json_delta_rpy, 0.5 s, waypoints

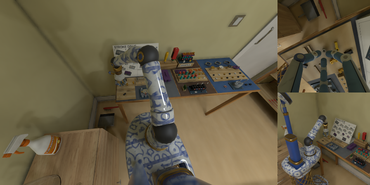R 570 158 38, 0 0 -100, 43 -90 0, 15, tips 0 -17 146, 13 7 146, -13 7 146. Base. Head -14 57. Camera 8 134 728, 52 -13 -84, -25 -97 0

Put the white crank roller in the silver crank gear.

{"arm": {"position": {"x": 4.0, "y": 5.0, "z": -17.5}, "rotation": {"roll": 0.0, "pitch": 0.0, "yaw": -0.5}, "grip": 0.12, "thumb": {"thumb_x": 0.0, "thumb_y": -0.6, "thumb_z": -1.0}, "index": {"index_x": 1.1, "index_y": 1.0, "index_z": 0.5}, "middle": {"middle_x": -1.8, "middle_y": 0.7, "middle_z": 0.4}}, "head": {"pan": -0.1, "tilt": 0.0}}
